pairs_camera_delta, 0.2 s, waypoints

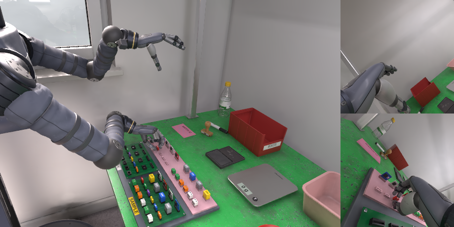R -62 150 1082, 42 88 21, 90 -43 3, 12, tips 13 35 123, 24 62 126, 6 62 125, -10 40 62, -22 39 56. L 1 -212 906, 63 62 47, -75 64 16, 96, tips 15 12 123, 21 -106 124, 4 -106 125, -13 -107 122, -28 -104 102. Base. Camera 1421, 3 -89 -46

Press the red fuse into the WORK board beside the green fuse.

R: position x=+0 y=+2 z=+1 rotation rx=-0.5 ry=-0.1 rz=+0.2 grip=+6 thumb thumb_x=+5 thumb_y=-7 thumb_z=+3 index index_x=+0 index_y=+0 index_z=+0 middle middle_x=+0 middle_y=+0 middle_z=+0 ring ring_x=+0 ring_y=+0 ring_z=+2 little little_x=+1 little_y=+0 little_z=+2 | L: position x=+0 y=+0 z=+0
